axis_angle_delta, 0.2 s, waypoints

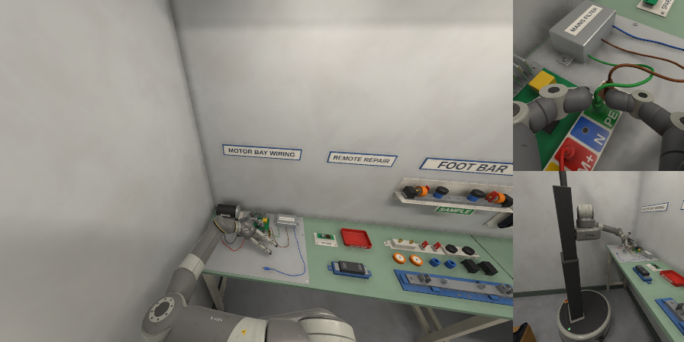R 600 26 903, 20 -84 -50, -97 -23 0, 12, tips 0 -19 158, 30 125 157, 0 17 160, -30 125 157. Base. Camera 27 146 1742, 80 -10 -60, -12 -99 0

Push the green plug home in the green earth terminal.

position: -0.1 0.2 -0.1; gripper: 0.5; thumb: 0.0 0.4 0.0; index: 0.0 0.0 0.0; middle: 0.0 -0.5 0.0; ring: 0.0 0.0 0.0
base: 0.0 0.0 0.0
